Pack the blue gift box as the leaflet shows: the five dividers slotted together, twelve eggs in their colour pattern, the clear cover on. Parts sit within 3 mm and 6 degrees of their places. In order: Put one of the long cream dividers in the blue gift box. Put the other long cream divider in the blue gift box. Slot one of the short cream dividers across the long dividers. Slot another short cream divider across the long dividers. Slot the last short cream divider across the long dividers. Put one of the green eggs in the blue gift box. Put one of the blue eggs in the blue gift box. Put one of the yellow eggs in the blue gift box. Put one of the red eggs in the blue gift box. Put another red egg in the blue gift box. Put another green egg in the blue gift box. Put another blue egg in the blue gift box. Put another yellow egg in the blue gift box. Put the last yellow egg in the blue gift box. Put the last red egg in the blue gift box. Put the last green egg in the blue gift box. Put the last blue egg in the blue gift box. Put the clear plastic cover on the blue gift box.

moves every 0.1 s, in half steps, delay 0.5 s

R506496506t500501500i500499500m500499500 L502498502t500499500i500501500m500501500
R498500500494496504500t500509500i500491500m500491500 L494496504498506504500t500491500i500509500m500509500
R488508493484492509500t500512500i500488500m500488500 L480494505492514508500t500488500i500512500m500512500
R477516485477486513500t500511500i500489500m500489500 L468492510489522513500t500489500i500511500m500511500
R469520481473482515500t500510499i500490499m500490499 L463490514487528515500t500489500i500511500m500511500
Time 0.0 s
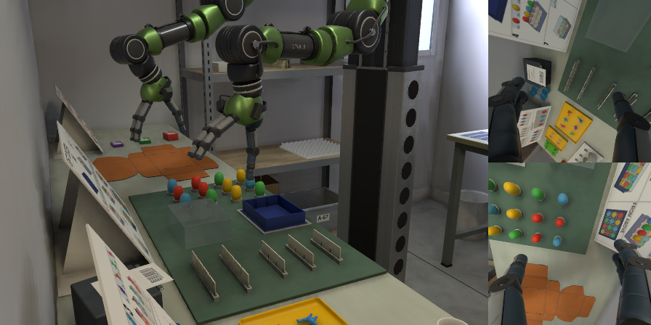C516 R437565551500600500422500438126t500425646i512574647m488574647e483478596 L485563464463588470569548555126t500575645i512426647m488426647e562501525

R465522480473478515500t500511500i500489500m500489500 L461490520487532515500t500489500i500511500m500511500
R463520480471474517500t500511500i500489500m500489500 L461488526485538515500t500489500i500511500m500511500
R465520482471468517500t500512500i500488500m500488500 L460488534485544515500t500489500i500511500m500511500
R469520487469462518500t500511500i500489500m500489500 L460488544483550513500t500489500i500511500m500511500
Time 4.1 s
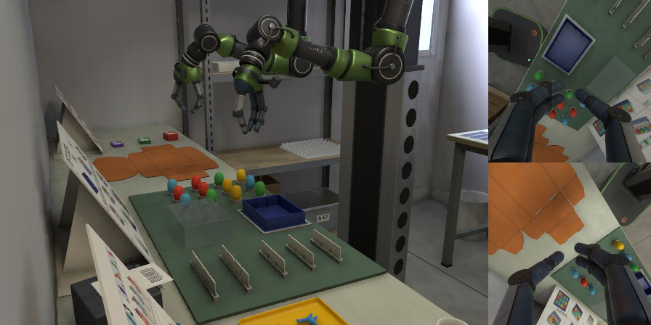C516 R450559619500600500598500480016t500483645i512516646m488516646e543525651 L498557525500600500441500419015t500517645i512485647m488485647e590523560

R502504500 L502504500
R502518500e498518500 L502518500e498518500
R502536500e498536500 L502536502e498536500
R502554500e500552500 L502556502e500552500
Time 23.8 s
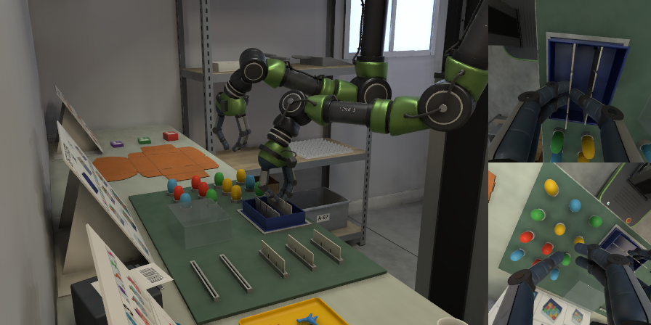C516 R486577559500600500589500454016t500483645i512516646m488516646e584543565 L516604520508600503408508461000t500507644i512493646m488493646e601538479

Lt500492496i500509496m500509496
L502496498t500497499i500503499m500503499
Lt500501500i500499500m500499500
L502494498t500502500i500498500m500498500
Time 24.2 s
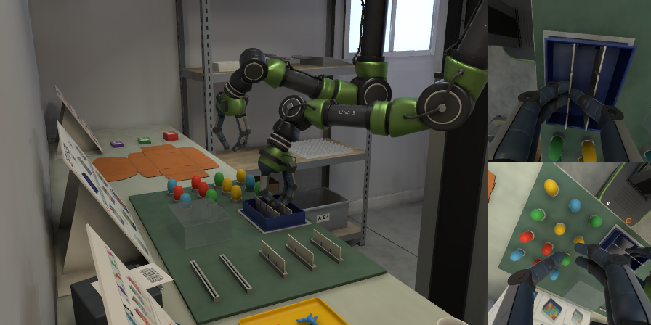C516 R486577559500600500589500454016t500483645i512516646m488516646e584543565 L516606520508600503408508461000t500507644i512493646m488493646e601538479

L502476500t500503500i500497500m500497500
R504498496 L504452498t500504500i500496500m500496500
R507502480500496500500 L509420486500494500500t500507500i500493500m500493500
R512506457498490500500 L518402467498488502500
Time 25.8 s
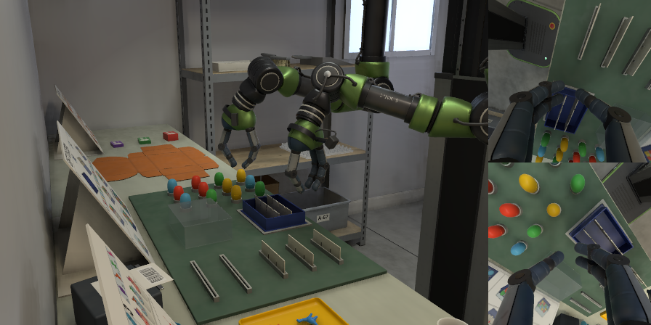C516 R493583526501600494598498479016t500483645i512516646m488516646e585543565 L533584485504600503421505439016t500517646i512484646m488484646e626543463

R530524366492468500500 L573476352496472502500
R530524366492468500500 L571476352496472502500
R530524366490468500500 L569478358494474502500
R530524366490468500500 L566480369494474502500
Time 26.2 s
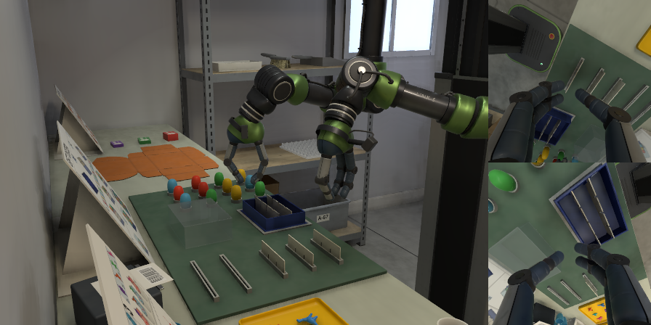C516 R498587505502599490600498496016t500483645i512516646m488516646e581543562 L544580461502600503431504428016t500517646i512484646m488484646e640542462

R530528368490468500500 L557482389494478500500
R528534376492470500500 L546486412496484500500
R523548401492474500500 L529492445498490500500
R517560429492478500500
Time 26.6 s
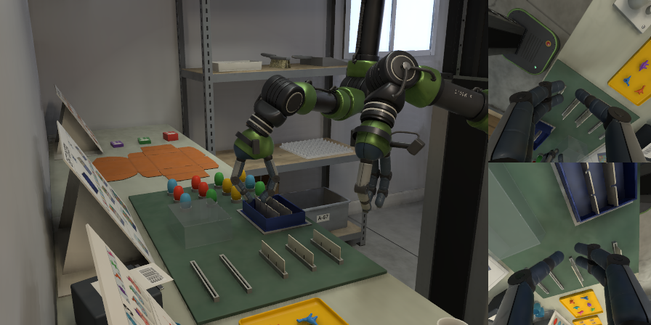C516 R503591480504599486599498516016t500483645i512516646m488516646e575542555 L557576435500600502445502417016t500517646i512484646m488484646e648540468

R508562462494486500500 L506498490
R505554484496492500500 L502498498
R502534496
R502518502
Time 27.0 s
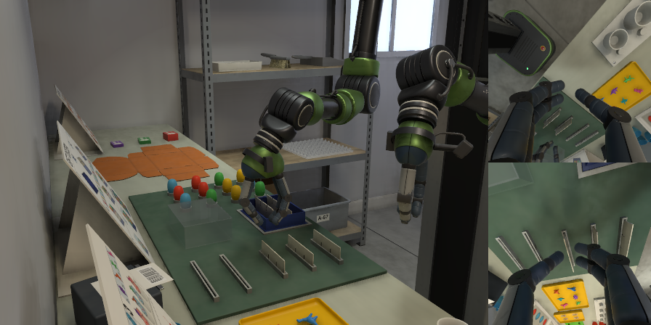C516 R507597460507598483594499533016t500483645i512516646m488516646e570540546 L565573419500600501453501412016t500517646i512484646m488484646e647540474

hold
hold
hold
hold
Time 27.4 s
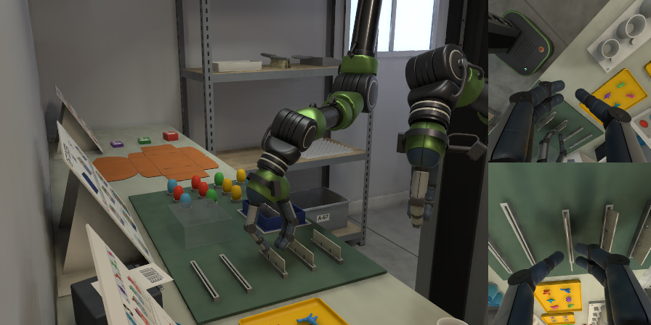C516 R508605455508598481592500539016t500483645i512516646m488516646e569539543 L565573418500600501454500411016t500517646i512484646m488484646e646540474

hold
hold
R498498504 L500498504
L498498504
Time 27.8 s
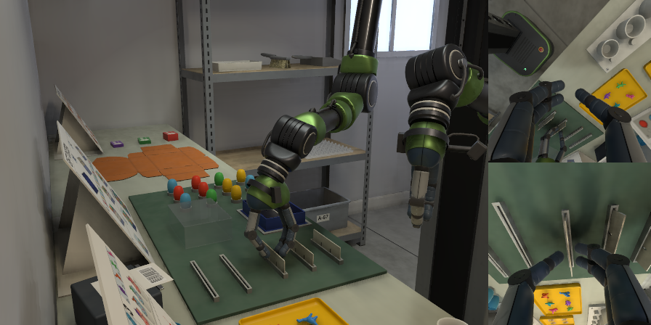C516 R508607455508598481592500539016t500483645i512516646m488516646e569539543 L565573418500600500454500411016t500517646i512484646m488484646e646540474

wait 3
R502500502t500504500i500496500m500496500
R504500504t500505500i500495500m500495500
Rt500505500
Rt500505500i500495500m500495500
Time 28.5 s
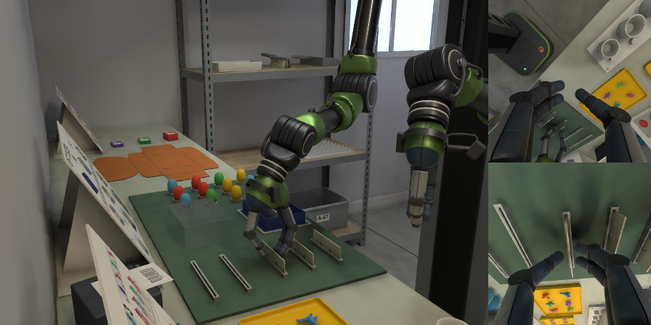C516 R508607455508598481592500539016t500483645i512516646m488516646e569539543 L565573418500600500454500411016t500517646i512484646m488484646e646540474

Rt500505500i500495500m500495500
Rt500505500i500495500m500495500
Rt500505500i500495500m500495500
Rt500503499i500498499m500498499
Rt500508496i500494497m500494497
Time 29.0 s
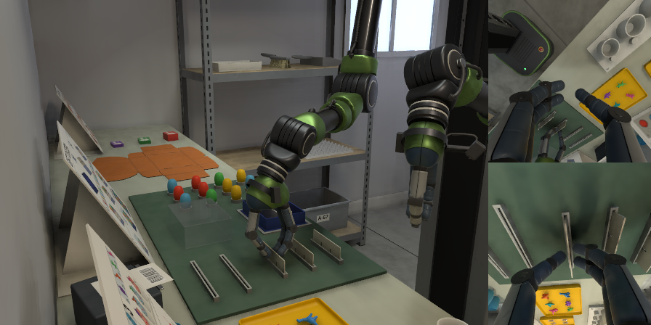C516 R508607455508598481592500539006t500488645i512511647m488511647e569539543 L565573418500600500454500411016t500517646i512484646m488484646e646540474

R502496500t500513493i500490495m500490495
R502478500500504500500t500514493i500489495m500489495
R502456502500512500500t500514493i500488495m500488495
R502430506498530500500
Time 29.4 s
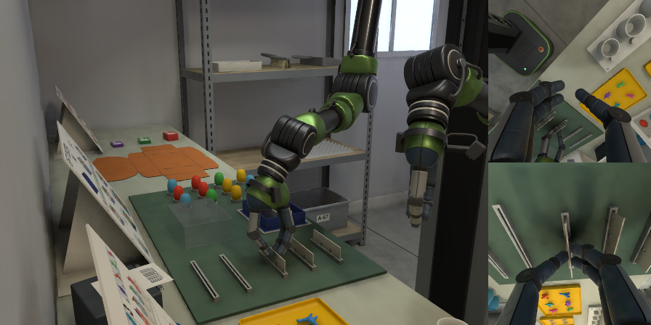C516 R508607455508598481592500539000t500491646i512507647m488508647e569539543 L565573418500600500454500411016t500517646i512484646m488484646e646540474

R503414512498548498500i500489495
R506418534496562498500
R509432558496568498500
R512458582496572498500
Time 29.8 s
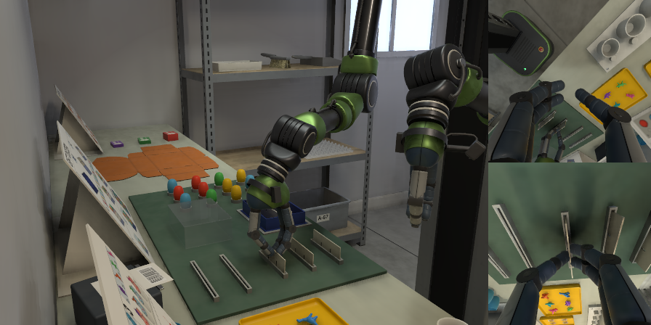C516 R508604455508598481593500537000t500493645i512507646m488507646e569539543 L565573418500600500454500411016t500517646i512484646m488484646e646540474

R515476595498572498500
R515490603498572498500
R517496607498572498500
R515500607498572498500
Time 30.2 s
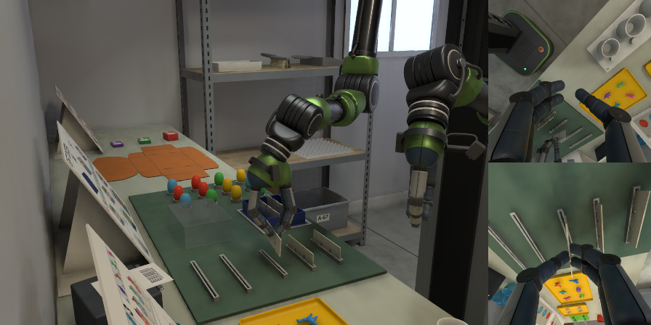C516 R509593458503597478599500513000t500493645i512507646m488507646e572540546 L565573418500600500454500411016t500517646i512484646m488484646e646540474

R515500607498572498500
R515500605498572498500
R517500605498570498500
R517500605498570498500
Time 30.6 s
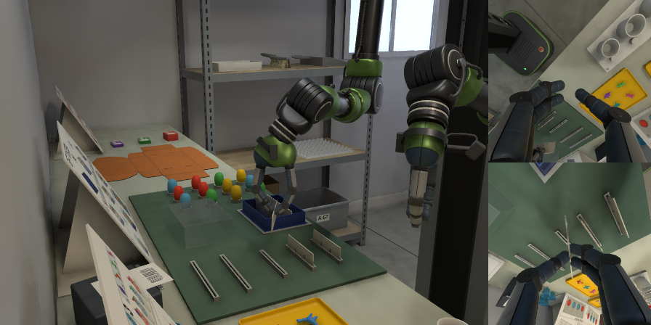C516 R511589472495597476597498474000t500493645i512507646m488507646e578542555 L565573418500600500454500411016t500517646i512484646m488484646e646540474

R517502605498570498500
R515506595498564498500
R512512582500554498500
R509518554500536498500
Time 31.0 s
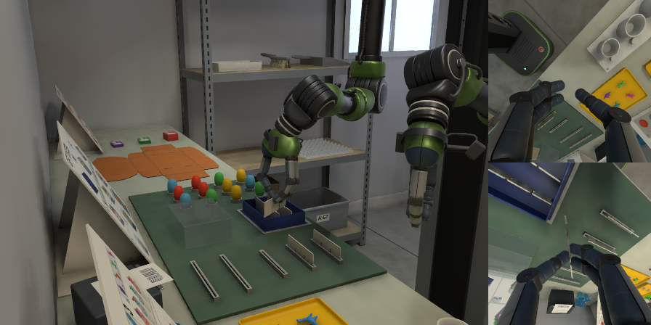C516 R513589489487597478579496439000t500493645i512507646m488507646e583543563 L565573418500600500454500411016t500517646i512484646m488484646e646540474

R507524530
R505524512
R502522504
R500516500
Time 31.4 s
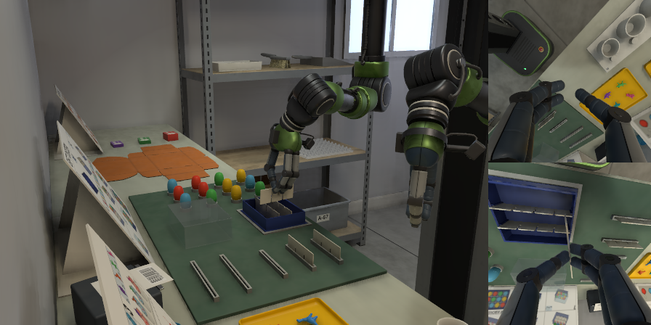C516 R515590507480596483548494412000t500493645i512507646m488507646e587543569 L565573418500600500454500411016t500517646i512484646m488484646e646540474

R502512500
hold
hold
hold
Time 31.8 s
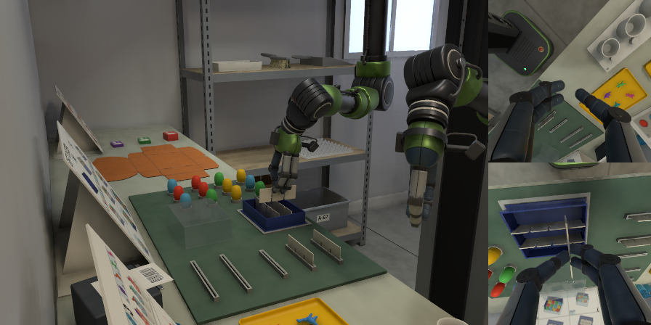C516 R515593511479597484540494409000t500493645i512507646m488507646e588543570 L565573418500600500454500411016t500517646i512484646m488484646e646540474

hold
R504506502
R506512500498500500500
R506516500
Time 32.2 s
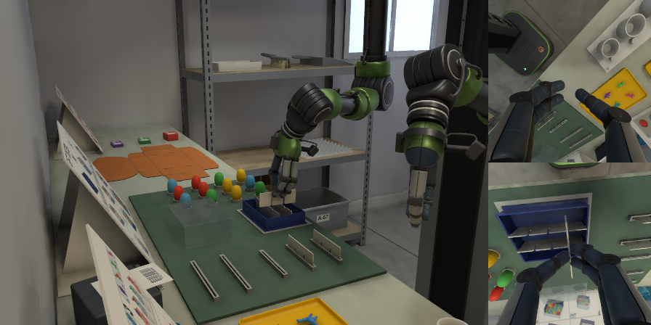C516 R515595511479597485540494409000t500493645i512507646m488507646e588543570 L565573418500600500454500411016t500517646i512484646m488484646e646540474

R504516500
R504514502
R506510504
R504510504500500496500
R502510502502500494500
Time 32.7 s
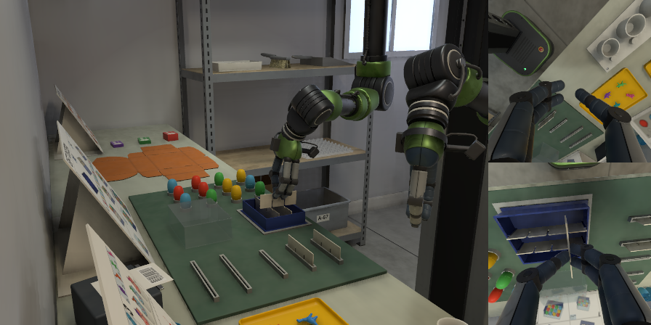C516 R516597510479596484540494409000t500493645i512507646m488507646e589543571 L565573418500600500454500411016t500517646i512484646m488484646e646540474

R498512500504500492500
R498516500504500492500
R498518500
R500518500
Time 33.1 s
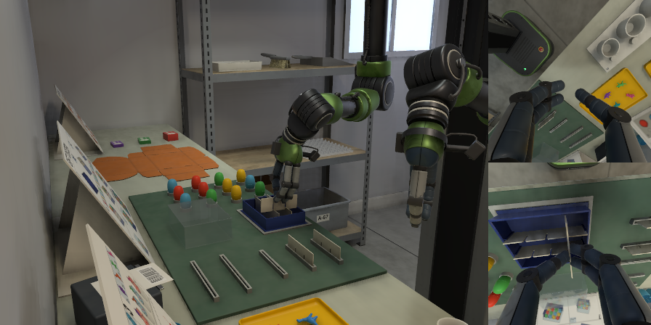C516 R516599511480597484540493409000t500493645i512507646m488507646e589543571 L565573418500600500454500411016t500517646i512484646m488484646e646540474

hold
hold
hold
hold
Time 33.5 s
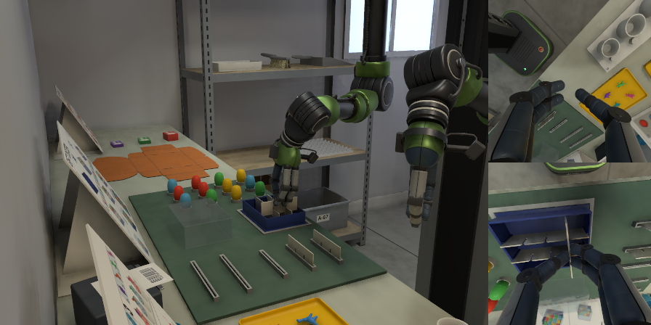C516 R516601510484598485540493409000t500493645i512507646m488507646e587543569 L565573418500600500454500411016t500517646i512484646m488484646e646540474

Rt500510495i500491496m500491496
R502496502t500503499i500497499m500497499
Rt500499500i500501500m500501500
R502494500t500498500i500502500m500502500
R502482494500494500500t500497500i500503500m500503500
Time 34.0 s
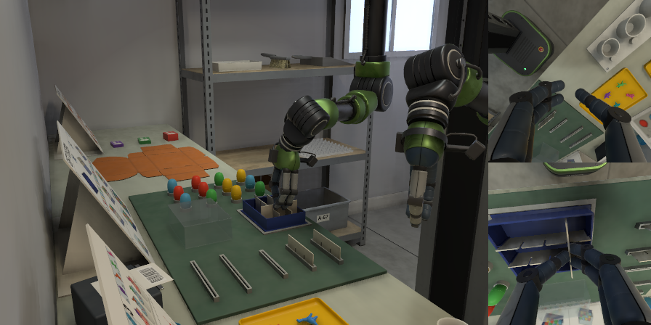C516 R516603510484598485540493409000t500492645i512507646m488507646e587543569 L565573418500600500454500411016t500517646i512484646m488484646e646540474

R503468484500486502500t500496500i500504500m500504500
R506462466500470502500t500493500i500507500m500507500
R509464447500452502500
R511474433500438504500
R510484427500432504500
R512494423502430504500
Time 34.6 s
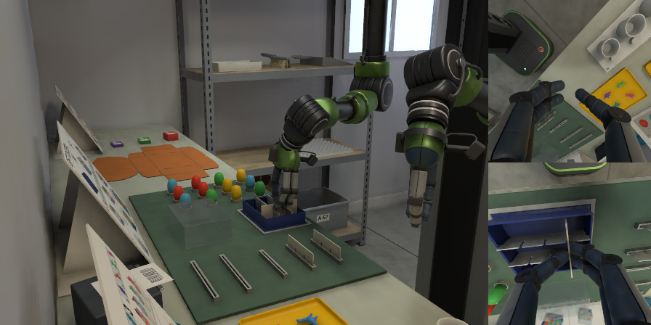C516 R516601510484598485541493409002t500490645i512509647m488509647e587543569 L565573418500600500454500411016t500517646i512484646m488484646e646540474

R512498423502432504500
R512498421500432504500
R512498421500430504500
R512498421500430504500
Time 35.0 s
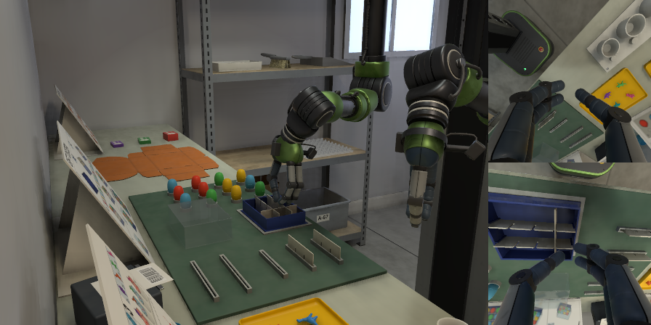C516 R518596500488597481567494426015t500483645i512515647m488516647e586543568 L565573418500600500454500411016t500517646i512484646m488484646e646540474

R512498421500430504500
R512498421500430502500
R510500421498430502500
R510506423498430504500
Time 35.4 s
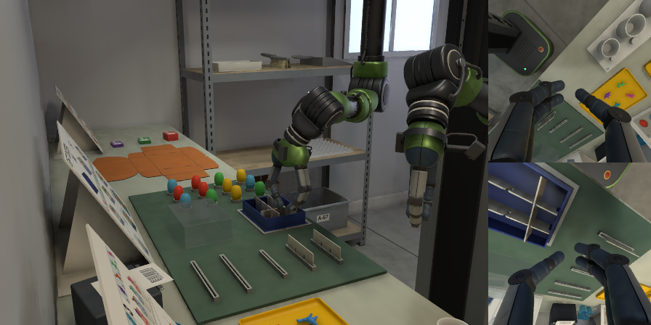C516 R519596489493598479588496452015t500483645i512516647m488516647e584543565 L565573418500600500454500411016t500517646i512484646m488484646e646540474

R510514425498432504500
R509530439500436504500
R508544454500444502500
R505550474500462502500
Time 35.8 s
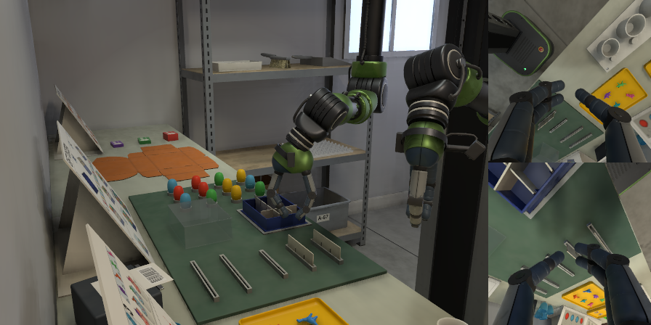C516 R521596474501598479600498494015t500483645i512516647m488516647e581543560 L565573418500600500454500411016t500517646i512484646m488484646e646540474

R503546488
R502532498498492500500
R502518500
hold
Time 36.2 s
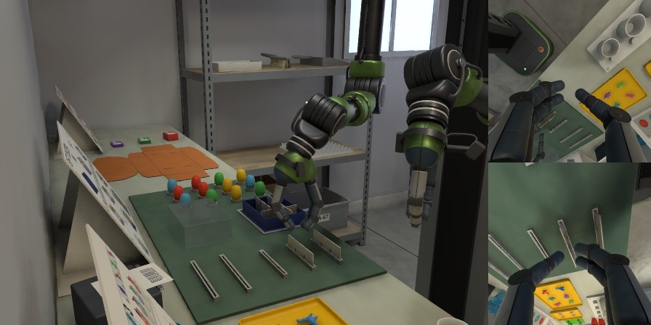C516 R523600464507598481595499530015t500483645i512516647m488516647e578542555 L565573418500600500454500411016t500517646i512484646m488484646e646540474

hold
hold
hold
Rt500505500i500495500m500495500
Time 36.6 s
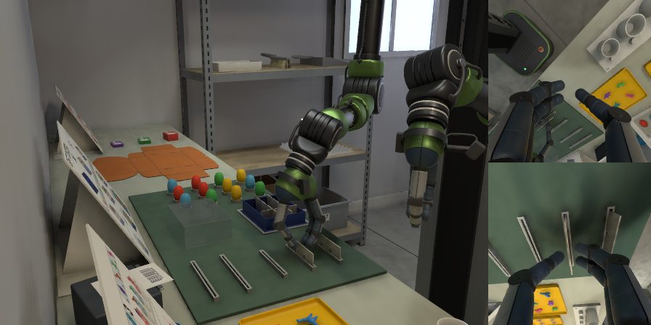C516 R523606462508598481592500539015t500483645i512516647m488516647e578542554 L565573418500600500454500411016t500517646i512484646m488484646e646540474

hold
Ri500495500m500495500
Rt500505500i500495500m500495500
Rt500505500i500495500m500495500
Rt500505500i500495500m500495500
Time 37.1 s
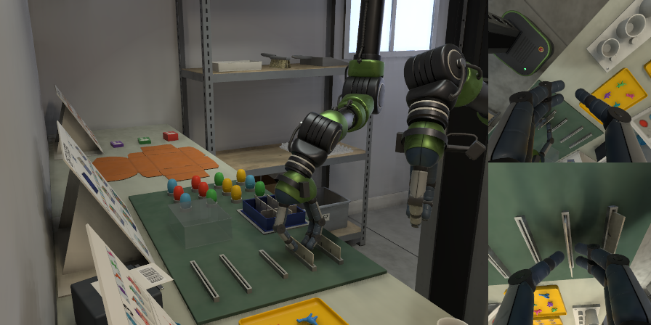C516 R523607462508598481592500539014t500484645i512515647m488515647e577542554 L565573418500600500454500411016t500517646i512484646m488484646e646540474

Rt500503500i500497500m500497500
Rt500505498i500496498m500496498
Rt500510495i500492496m500492496
Rt500514492i500489494m500489494
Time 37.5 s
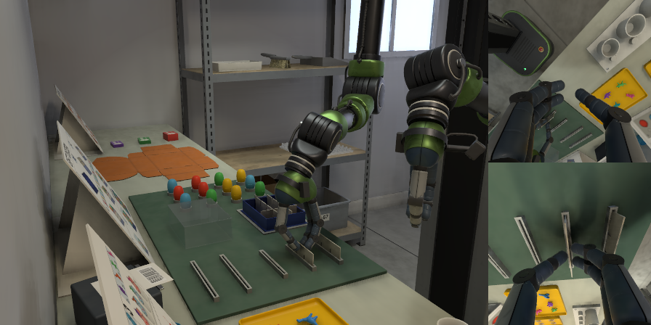C516 R523607462508598481592500539000t500491646i512508647m488509647e578542554 L565573418500600500454500411016t500517646i512484646m488484646e646540474

R502488502500502500500
R502468502500506500500t500514493i500489495m500488495
R502442504498520500500
R500418506498540500500t500513494
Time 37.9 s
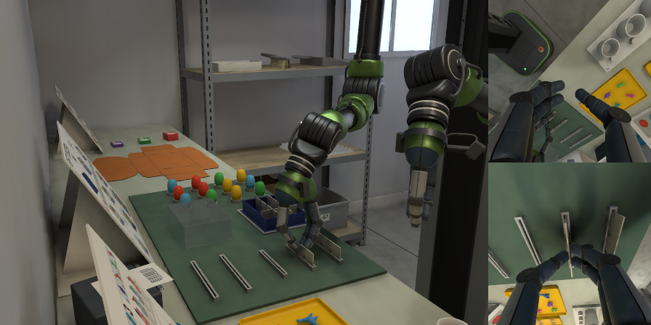C516 R523607462508598481592500539000t500492645i512507646m488507647e578542554 L565573418500600500454500411016t500517646i512484646m488484646e646540474

R499414524496556498500
R494424548496566498500
R490446575496570498500
R484468593498572498500
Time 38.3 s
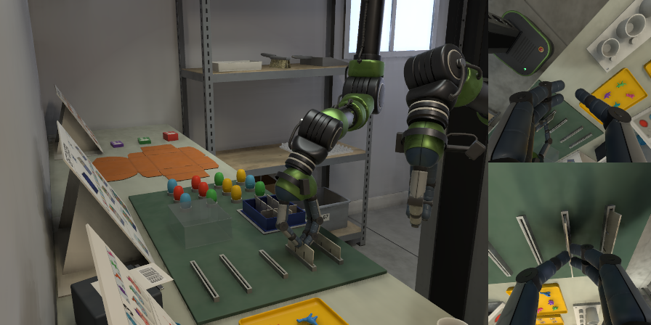C516 R523603462508598480593500536000t500493644i512507646m488507646e578542554 L565573418500600500454500411016t500517646i512484646m488484646e646540474

R483486605498572498500
R483496609498572498500
R483500609498572498500
R483500609498572498500
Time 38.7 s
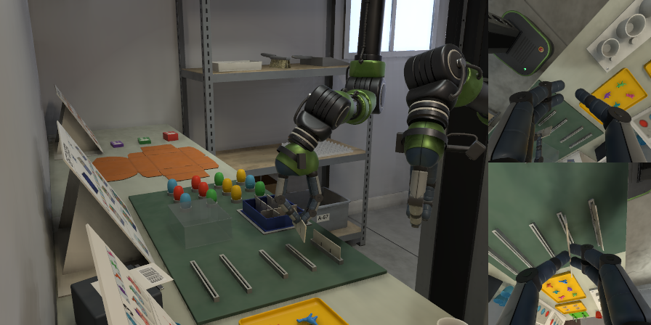C516 R522591467501597477600499503000t500493645i512507646m488507646e580543557 L565573418500600501454500411016t500517646i512484646m488484646e646540474

R483500609498572498500
R483498607498570498500
R483500607496570498500
R483500609498570498500
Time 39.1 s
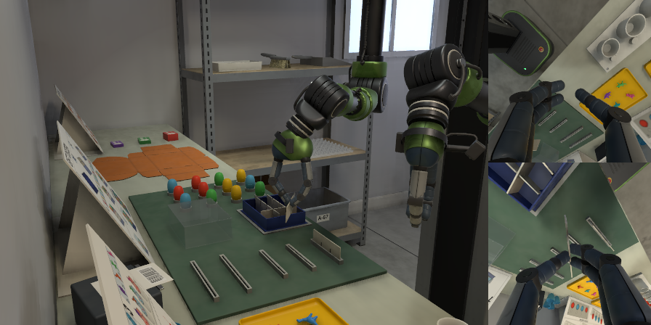C516 R519589484493597476593498464000t500493645i512507646m488507646e584543565 L565573418500600500454500411016t500517646i512484646m488484646e646540474

R485502603498568498500
R486508591498560498500
R489516569498544498500
R494522540500526500500
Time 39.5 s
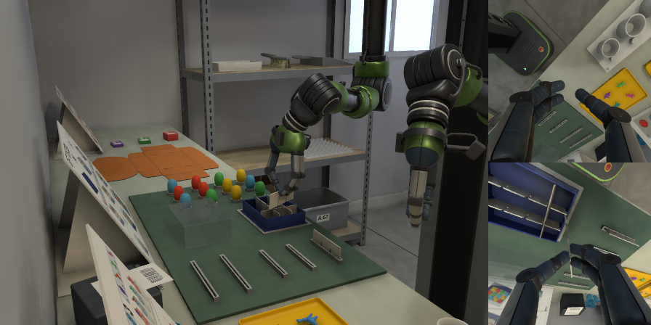C516 R515589503485596478569495428000t500493645i512507646m488507646e588543570 L565573418500600500454500411016t500517646i512484646m488484646e646540474

R499524520
R500524506
R502520502
R502514500
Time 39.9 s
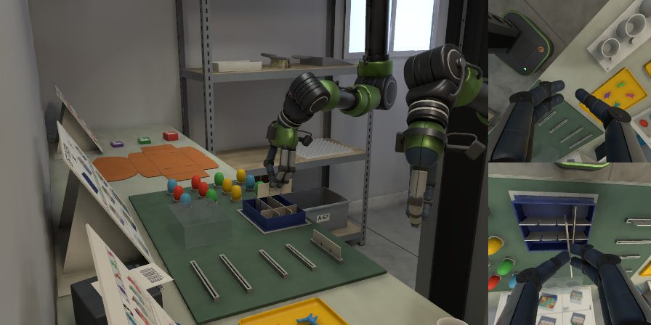C516 R513591517480596482543493410000t500493645i512507646m488507646e592542573 L565573418500600500454500411016t500517646i512484646m488484646e646540474

hold
R502504502
hold
hold
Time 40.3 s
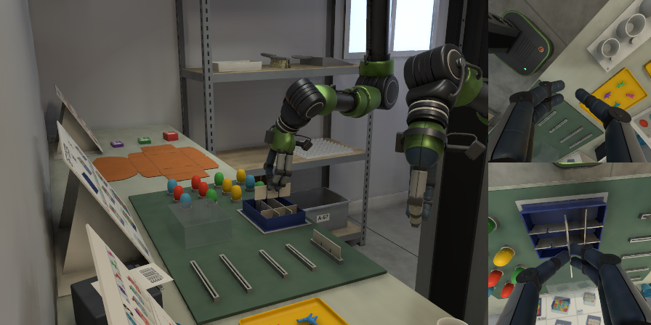C516 R513594518479596483541493409000t500493645i512507646m488507646e592542573 L565573418500600500454500411016t500517646i512484646m488484646e646540474

hold
R500504502498500500500
R500510502496500500500
R500516502
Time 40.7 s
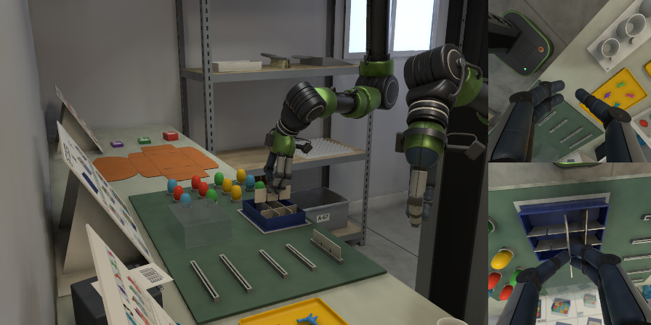C516 R513595518479596484541493409000t500493645i512507646m488507646e592542573 L565573418500600500454500411016t500517646i512484646m488484646e646540474

R502516502
R504514502
R506510502
R504510502502500496500
R502510500504500494500
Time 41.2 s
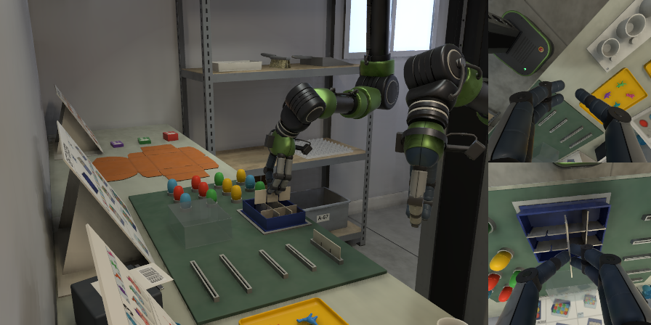C516 R513597519479596482541492409000t500493645i512507646m488507646e593542573 L565573418500600500454500411016t500517646i512484646m488484646e646540474

R498514500504500492500
R498516498502500492500
R498518500
R500516500
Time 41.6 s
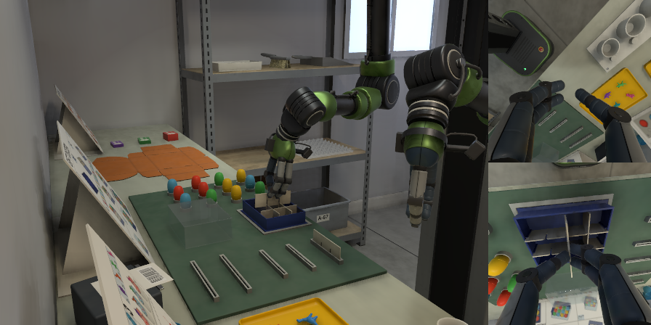C516 R513599519479596482541492409000t500493645i512507646m488507646e593542574 L565573418500600500454500411016t500517646i512484646m488484646e646540474

R500512500
hold
hold
hold
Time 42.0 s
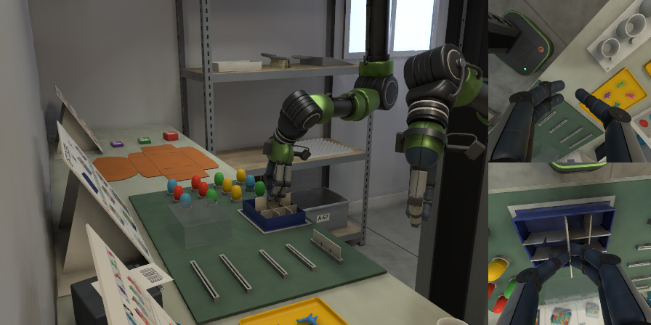C516 R513601519483597484540491409000t500493645i512507646m488507646e591542572 L565573418500600500454500411016t500517646i512484646m488484646e646540474

hold
R502498502t500507497i500494498m500494497
R502496502t500501500i500499500m500499500
Rt500498500i500501500m500502500
